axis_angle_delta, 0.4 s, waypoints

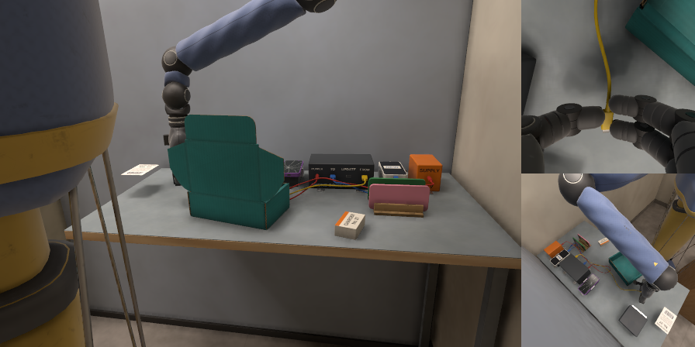R 560 -362 53, 0 1 -100, -97 23 0, 4, tips 0 -15 159, 15 10 160, -15 13 161. Base. Camera -478 -249 400, 90 -31 -31, -34 -94 -5

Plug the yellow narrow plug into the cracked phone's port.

position: 1.8 -7.7 1.9; rotation: 0.06 -0.06 -1.00 29.0; gripper: 0.0; thumb: 0.0 1.1 -0.6; index: 0.0 -0.9 -0.5; middle: 0.0 -1.1 -0.5
base: 0.0 0.0 0.0
